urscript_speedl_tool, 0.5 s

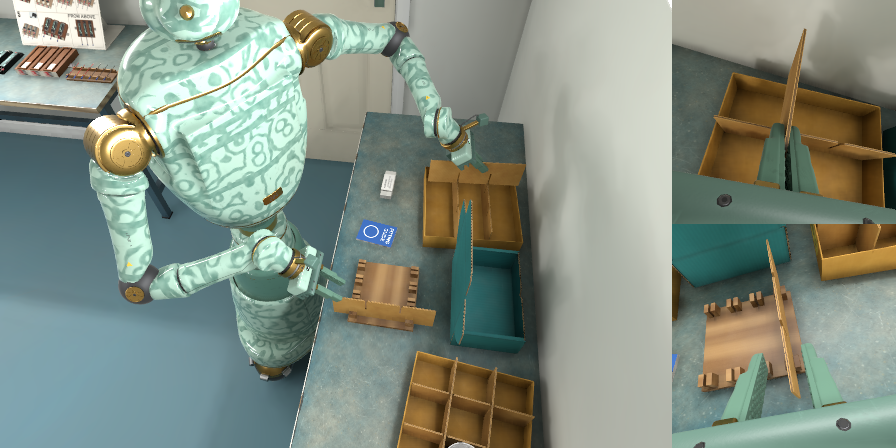R -57 984 525, 73 67 -13, -19 1 -98, 33. L 349 964 882, 67 74 -9, -12 0 -99, 2. Base. Camera 1123, -5 81 59, 100 6 0

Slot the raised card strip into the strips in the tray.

speedl(in_tool([0.000, 0.000, 0.000, 0.00, 0.00, 0.00]), a=5) # right
rq_move(177) # right
speedl(in_tool([-0.016, -0.001, 0.019, 0.00, 0.00, 0.00]), a=5) # left
rq_move(255) # left
set_base([0.000, 0.000, 0.000])
